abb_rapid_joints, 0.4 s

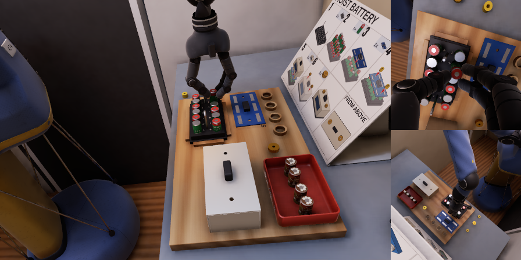R joints -25 131 14 122 -56 22 161, 604 -472 109, 0 0 -100, 95 -31 0, 14, tips 0 -19 176, 15 19 178, -15 15 177. Torso joints 539. Base. Camera 286 -1038 515, 30 71 -64, 86 -50 -15
MoveAbsJ [-25.0,131.4,14.1,121.7,-55.8,22.2,161.0], vmax, fine, tool0;
g_MoveTo 13.6;
Set_thumb [0.0,-19.2,175.9];
Set_index [15.2,18.9,178.2];
Set_middle [-15.2,14.9,177.1];
Set_torso [538.9];
Set_base [0.0,0.0,0.0];

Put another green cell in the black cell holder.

MoveAbsJ [-27.4,130.7,14.0,122.0,-54.5,19.6,161.3], vmax, fine, tool0;
g_MoveTo 0.0;
Set_thumb [0.0,-16.4,174.9];
Set_index [15.2,12.9,176.2];
Set_middle [-15.2,14.8,177.1];
